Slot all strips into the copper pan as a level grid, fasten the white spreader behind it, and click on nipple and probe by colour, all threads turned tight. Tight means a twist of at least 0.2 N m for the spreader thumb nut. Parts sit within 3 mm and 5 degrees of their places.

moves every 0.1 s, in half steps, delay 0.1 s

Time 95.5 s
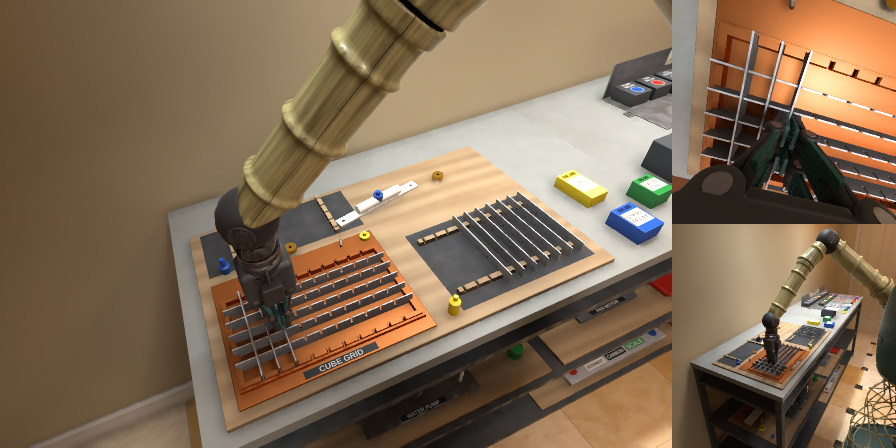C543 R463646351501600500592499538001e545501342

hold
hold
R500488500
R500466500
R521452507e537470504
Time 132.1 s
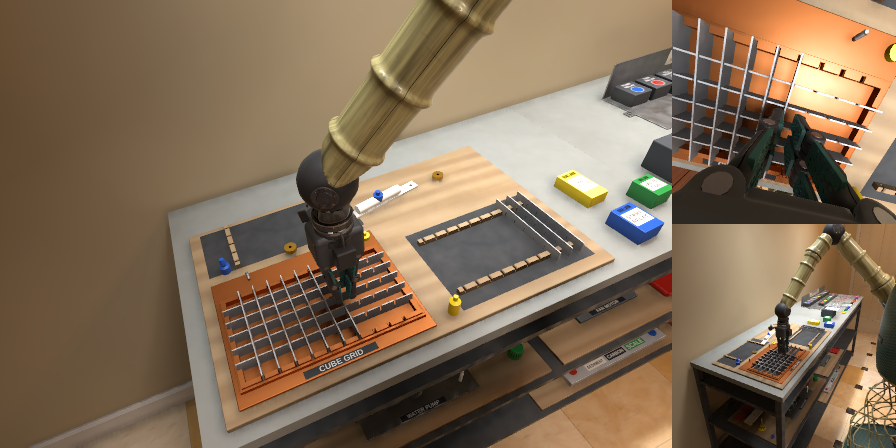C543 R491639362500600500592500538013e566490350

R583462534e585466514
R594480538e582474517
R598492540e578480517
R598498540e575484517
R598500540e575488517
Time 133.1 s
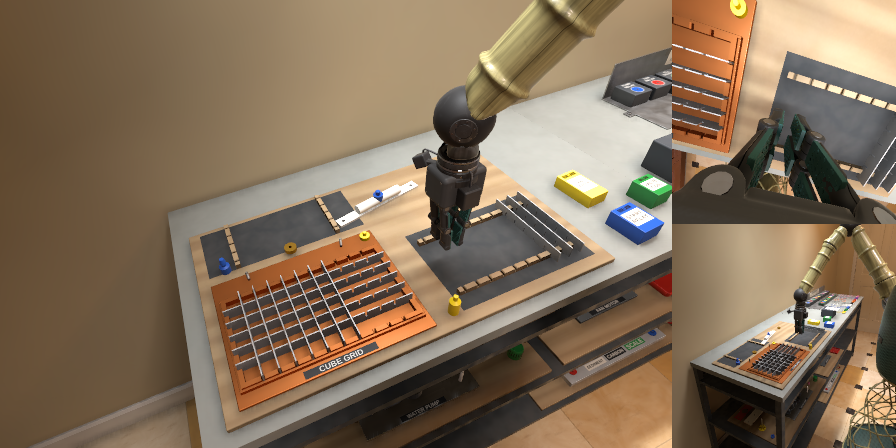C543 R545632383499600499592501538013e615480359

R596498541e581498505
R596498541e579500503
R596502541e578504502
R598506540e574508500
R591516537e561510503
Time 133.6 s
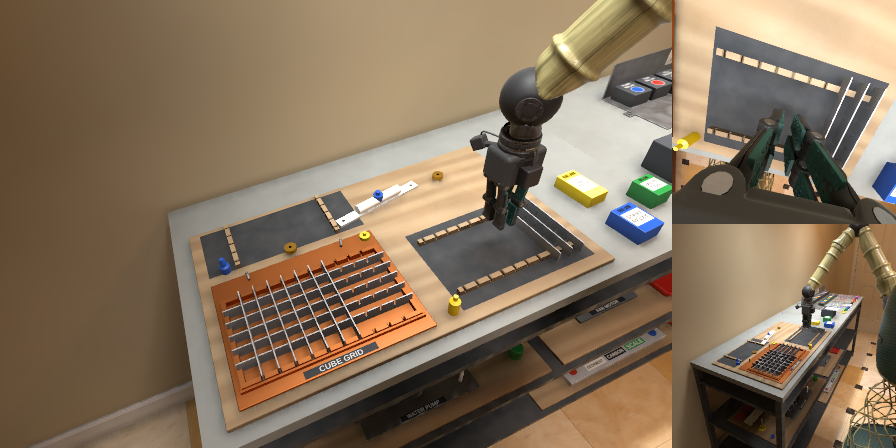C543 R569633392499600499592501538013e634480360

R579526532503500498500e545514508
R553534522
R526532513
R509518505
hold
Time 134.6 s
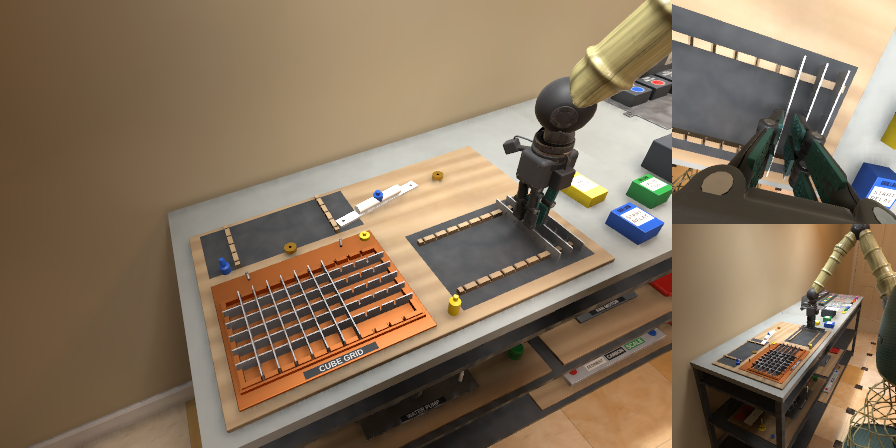C543 R584640398500600500592500538013e644484363

R496498498
hold
hold
hold
R502518499
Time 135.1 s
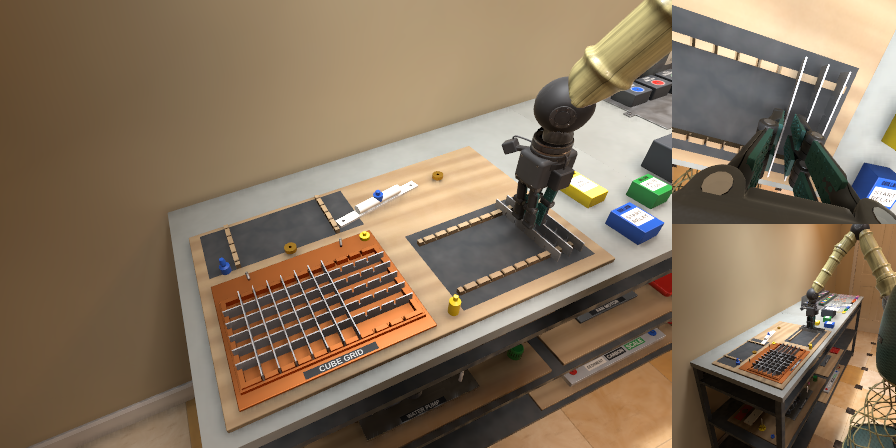C543 R584640398500600500592500538013e643484363

R500534497499500498500
R499530498
R498516501
R500506497
hold
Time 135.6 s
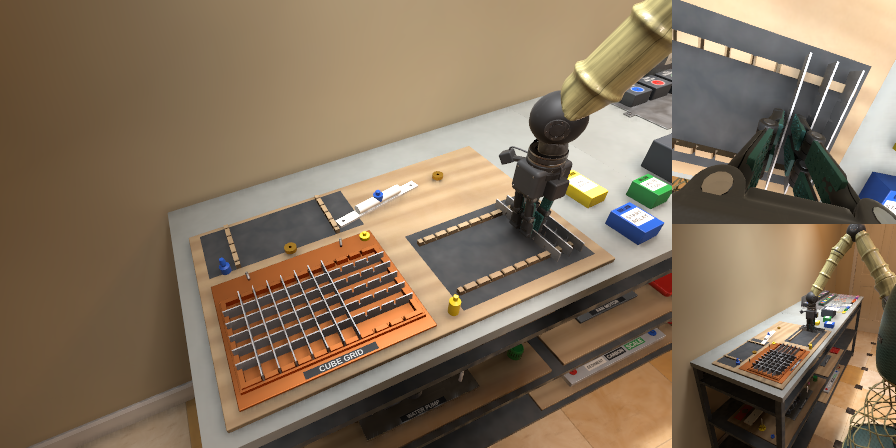C543 R584646398501600499592499538013e638486366

hold
R498500501500500500487
hold
hold
hold
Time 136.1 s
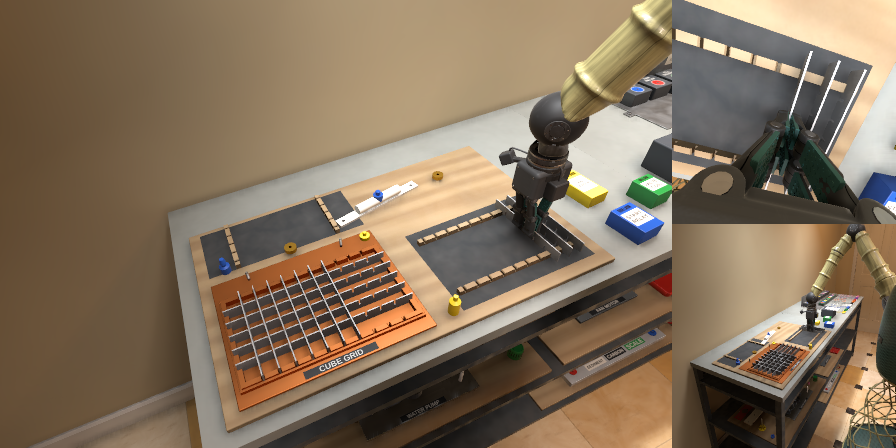C543 R584647398501600499592499538001e638487366

R499494498
R500472497e526492487
R495450497e537482476
R469440486e516476469
R439442474e483474472
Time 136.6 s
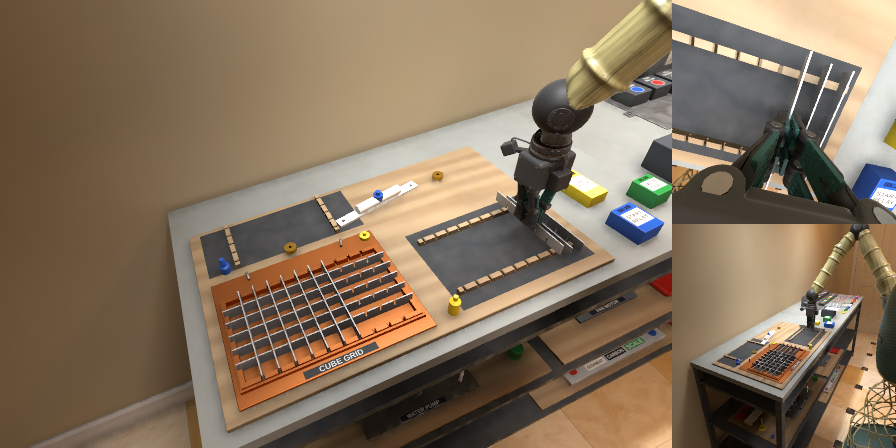C543 R581638397500600500592500538001e642483362

R413462464e449480484
R401484459e426488497
R398498458e416496500
R398500458e416498500
R397500457e416502498
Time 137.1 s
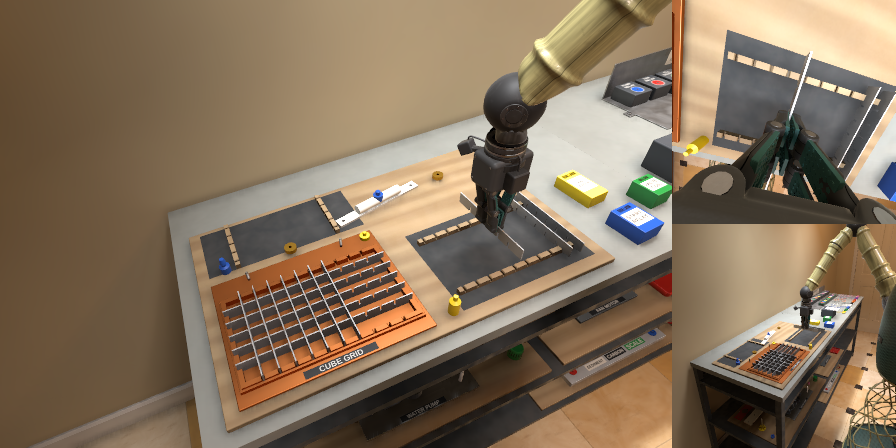C543 R556633387502600500592498538001e622479359

R397500457e417502495
R398500458e419506491
R396500460e420508489
R395500458e420510489
R395500458e420510487
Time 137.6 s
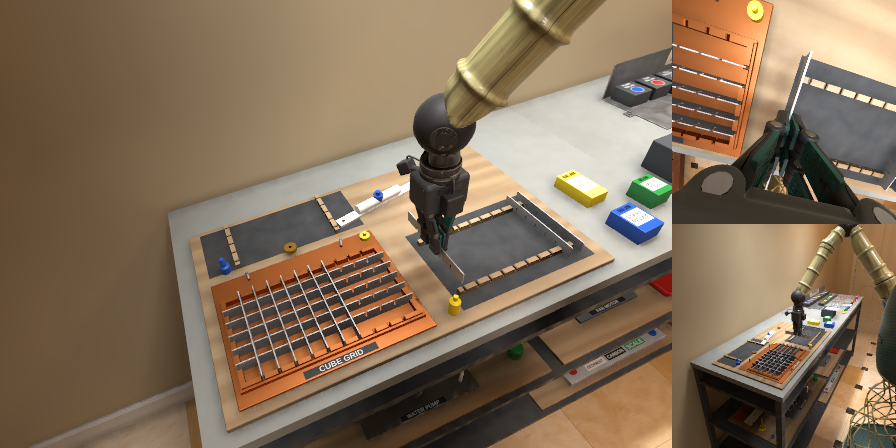C543 R530633377502600500592498538001e603480357

R398500458e422512485
R398502458e424516484
R400506462e426520484
R410512464e429522485
R433518474e444520491
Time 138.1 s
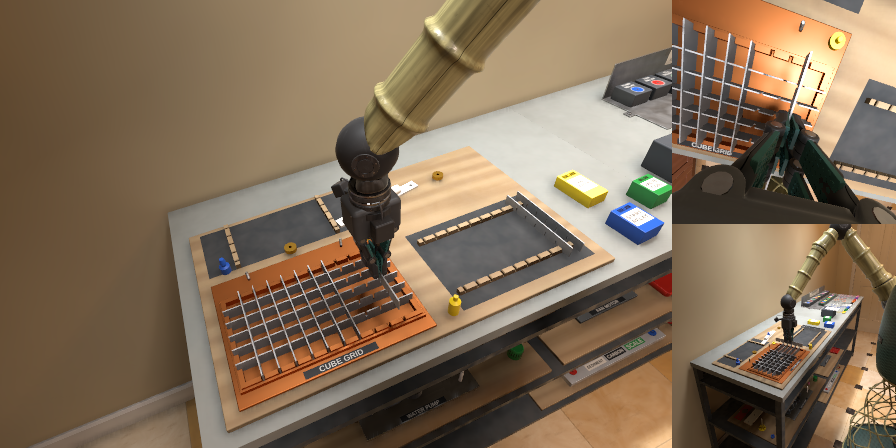C543 R503634367502600500592498538001e581484353

R459522484e459518497
R482516494e480512501
Re496504501
hold
hold
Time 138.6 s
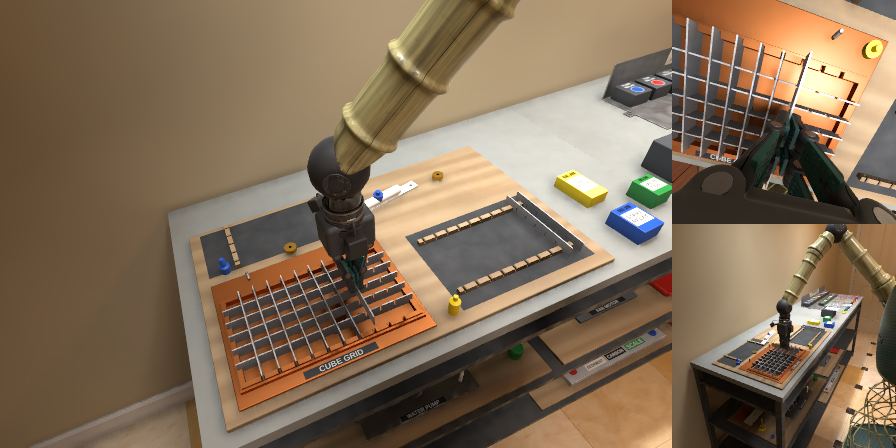C543 R495637364501600500592499538001e571488351

hold
hold
hold
R502498499
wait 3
R500506500501500502500
R500514503502500503500
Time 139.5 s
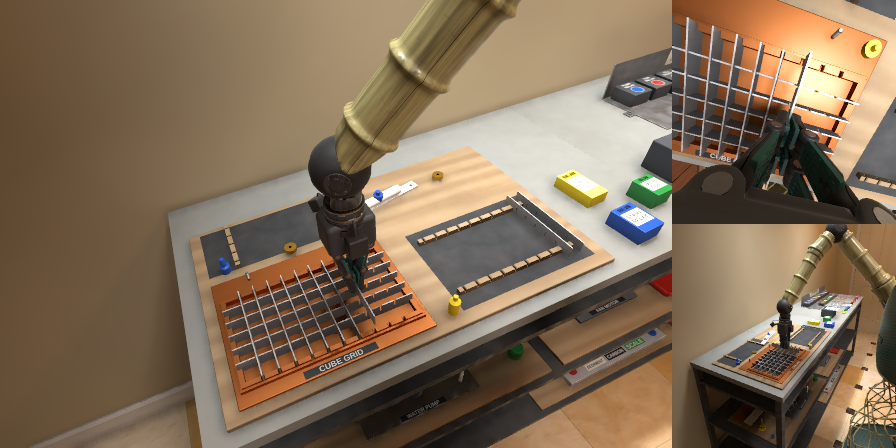C543 R495637364501600500592499538001e571488351

R500526500504500502500
R500532500505500503500
R500524497
R502510496
R502508499499500498500
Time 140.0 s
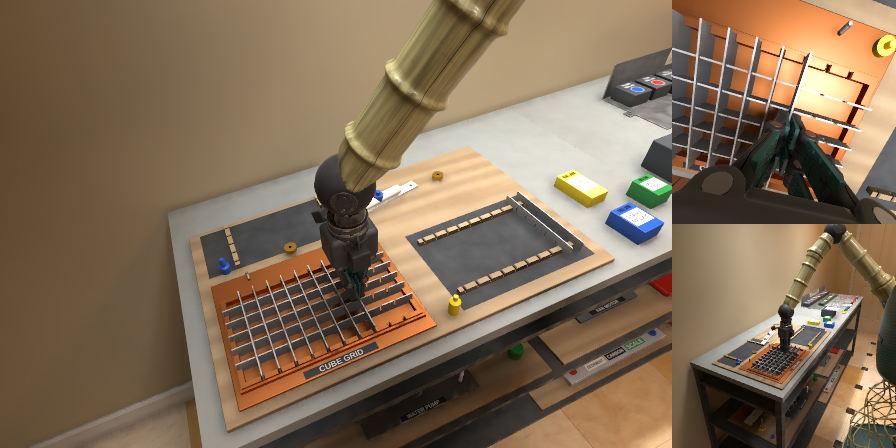C543 R495644364498600503592500538001e566489349

R500512500495502497500
R498510501
R501504502497500500500
hold
hold
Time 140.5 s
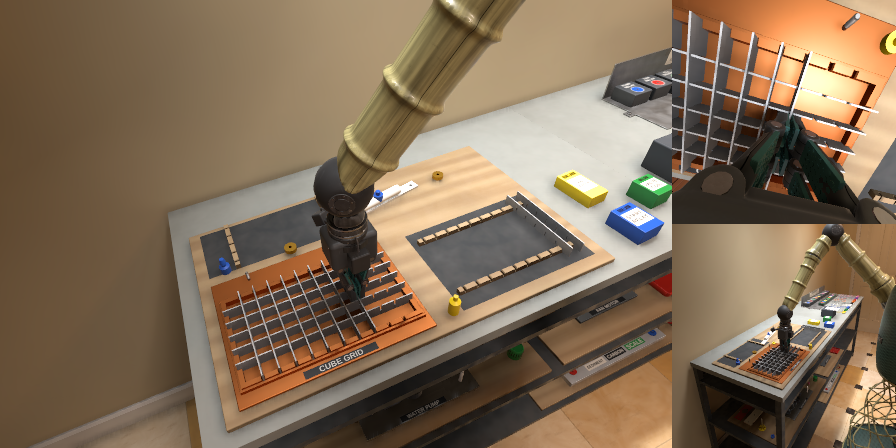C543 R495646364500600500592500538001e566492352

R500500500499502498510
R500500500499502498507
R500500500500500500500
hold
R500496500
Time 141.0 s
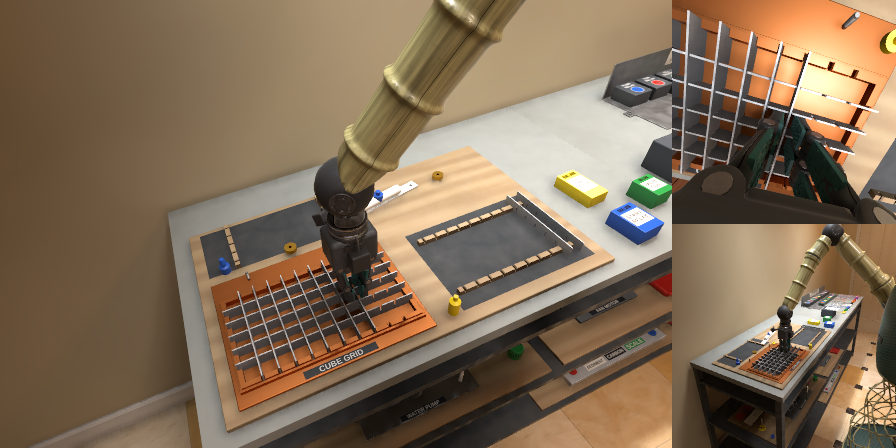C543 R495646364500600500593500538013e566492352

R503478500
R514456504e538478503
R540444515
R566446525
R585462532
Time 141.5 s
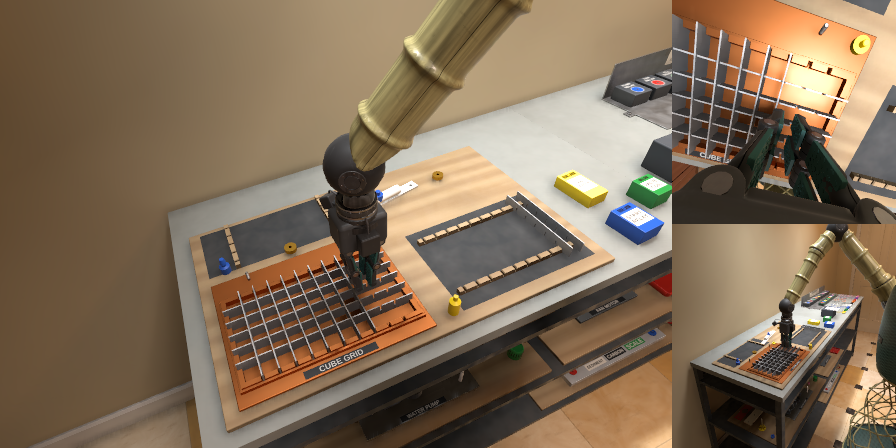C543 R503635367499600500593500538013e579485353

R594478538e585478517
R596492541e583486521
R598498540e578490517
R598500540e575490514
R597500538500500497500e577492513
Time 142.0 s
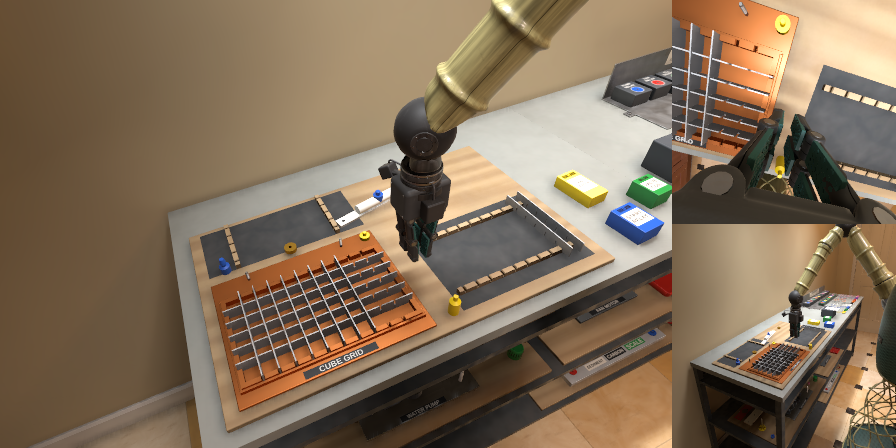C543 R527632376499600500593501538013e598481356

R598500540e577494510
R599500541e579496509
R598500540e580498508
R597500538e579500503
R598500540e580502501
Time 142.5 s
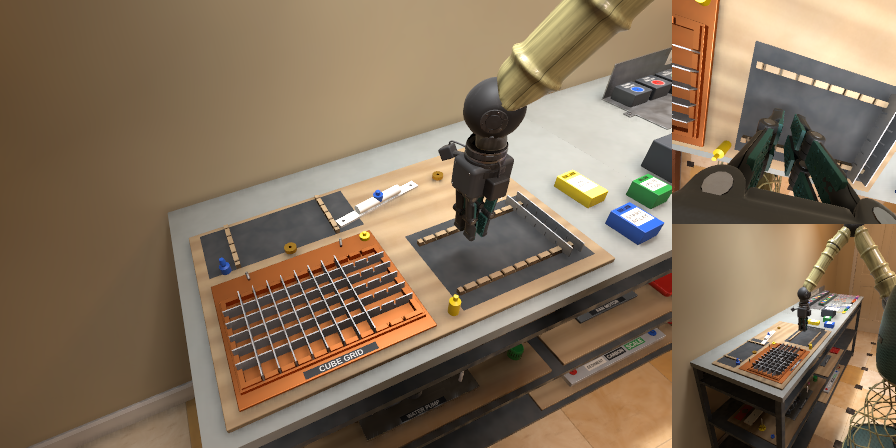C543 R554632386499600499593501538013e621480360

R596500541e581502499
R598502540e578506499
R597506538e574508497
R590516539e562512501
R579526535e546516507
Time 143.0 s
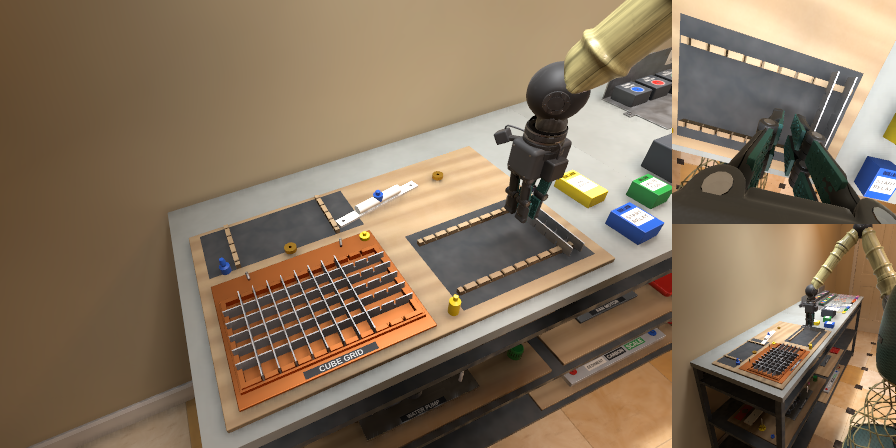C543 R580633397499600499592501538013e644482360

R553532525e517514512
R528532513e494510515
R509518505e487504510
Re491500502
hold
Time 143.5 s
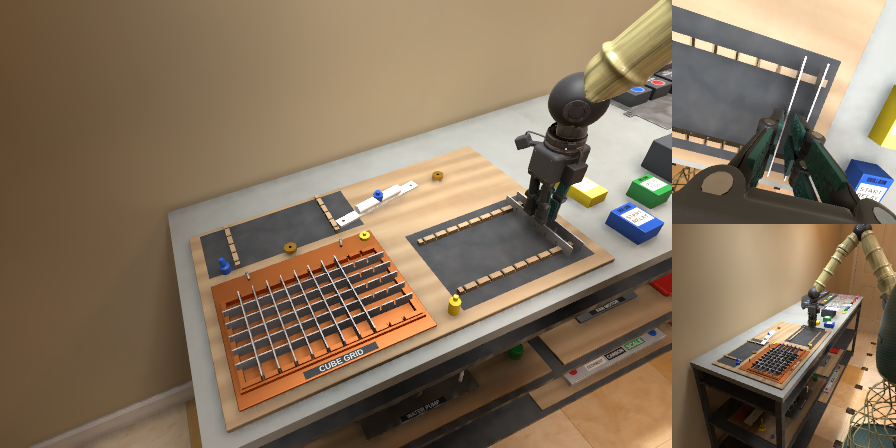C543 R590640401500600499593500538013e651486363

hold
R500500500
hold
R499510498
R499526498502500499500
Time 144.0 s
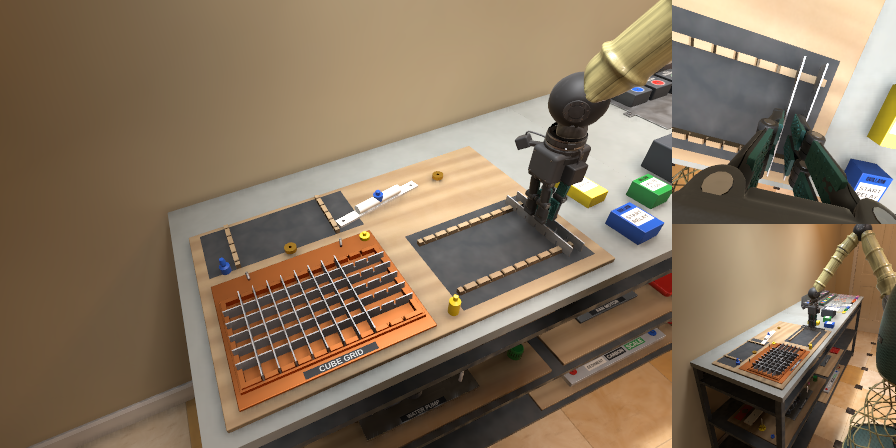C543 R591641401500600500593500538013e649486363

R499532498e475512517
R499524498e488512514
R502512499e493506508
hold
hold
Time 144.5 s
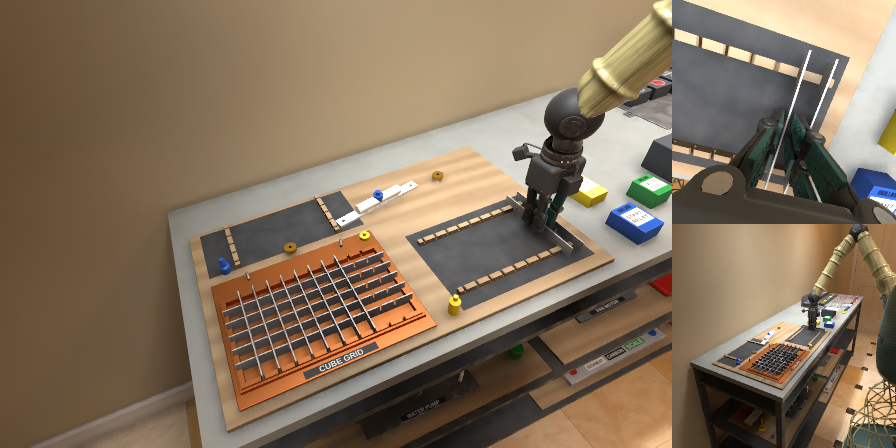C543 R591647401501600500593499538013e645487366

R499498498500500500487
hold
hold
hold
R499496498
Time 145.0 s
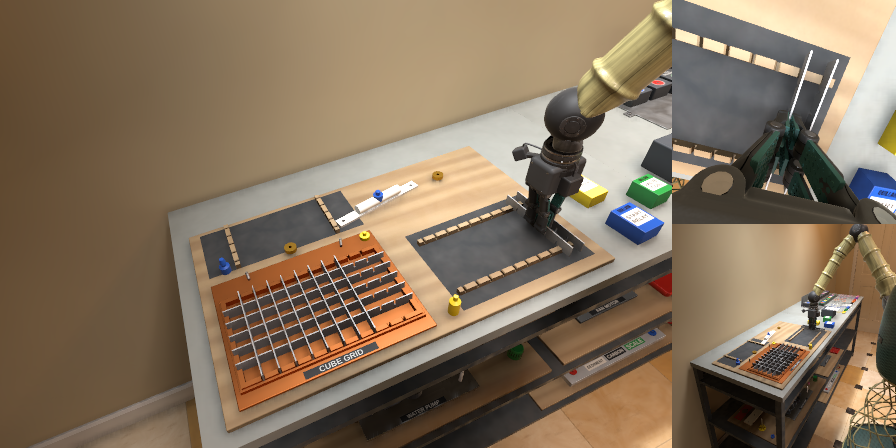C543 R591646401501600500592499538001e646487366

R499474498
R493450498
R468438485
R438442473e486476476
R414462466
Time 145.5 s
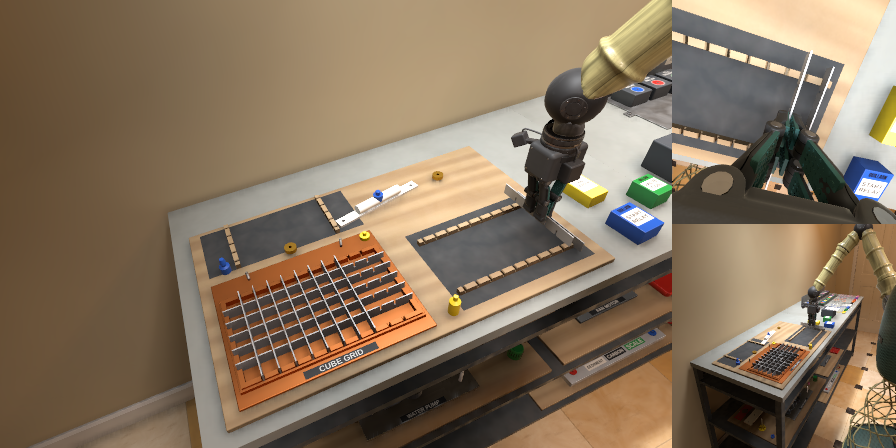C543 R584635398501600501593499538001e646482360

R400484462
R398498458e417494505
R397500457e420500505
R398500458
R398500458
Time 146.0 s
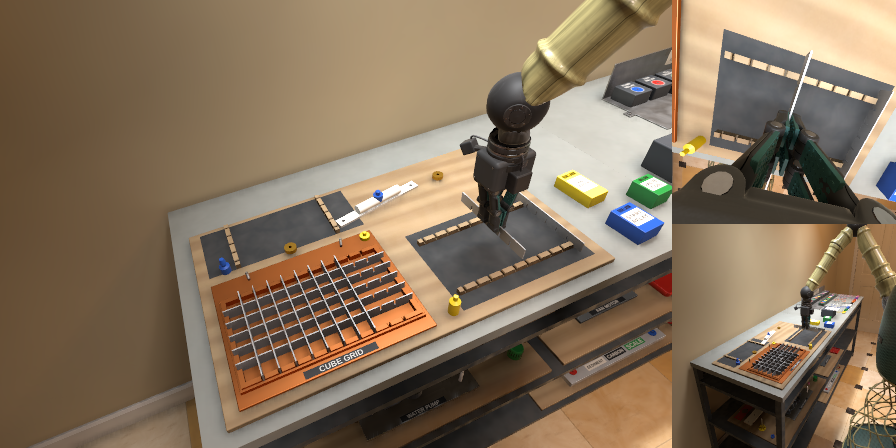C543 R559633389502600501593498538001e628479359

R395500458
R395500458e422508498
R397500457e426510497
R398498458
R395500458
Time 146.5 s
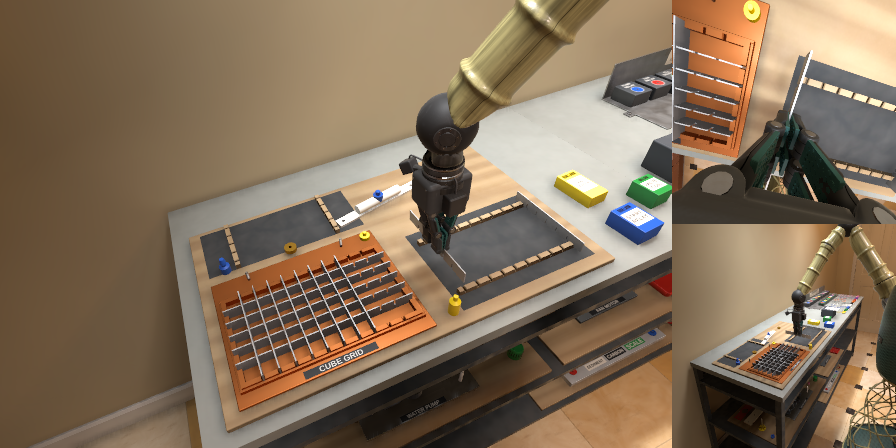C543 R531633378502600501593498538001e604480357

R395502458
R400506462
R410510464e432524495
R432518472e447524501
R459522484e462520500
